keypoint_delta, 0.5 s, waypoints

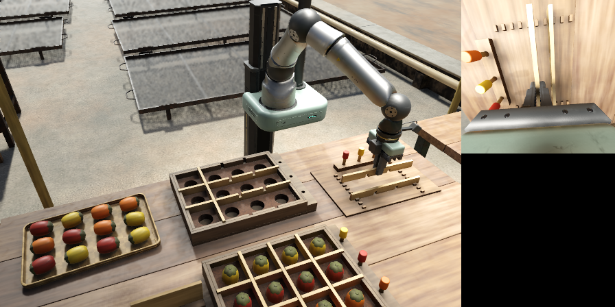R 456 732 906, 0 100 -1, 30 -1 -96, 7. Base. Camera 802, -1 59 81, 100 1 0

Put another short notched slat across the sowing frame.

R336475481516499492489499505
